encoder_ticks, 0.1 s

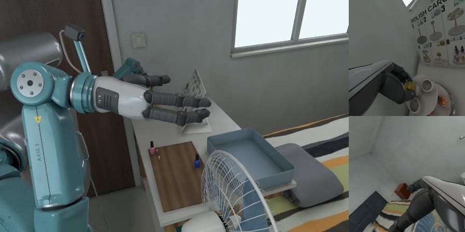R joints 85 39 -14 121 31 -108 116, 520 -299 641, 86 49 -18, 48 -87 -6, 96, tips 15 -12 123, 21 106 124, 4 106 125. L joints 15 55 43 72 23 -79 13, 347 779 194, 1 3 -100, -51 -86 -3, 20, tips 16 -30 124, 24 -65 125, 7 -65 125. Torso joints 318. Base. Camera 507 -663 805, 0 87 -50, 100 -3 -5
3016,2491,1887,3421,2404,818,3366,96,15,-12,123,21,106,124,4,106,125,2218,2669,2537,2869,2315,1149,2197,20,16,-30,124,24,-65,125,7,-65,125,318,0,0,2048

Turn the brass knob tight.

3016,2491,1886,3420,2403,818,3366,96,15,-12,123,21,106,124,4,106,125,2203,2709,2583,2776,2518,1186,1892,6,16,-39,122,23,-60,124,6,-62,123,318,0,0,2048
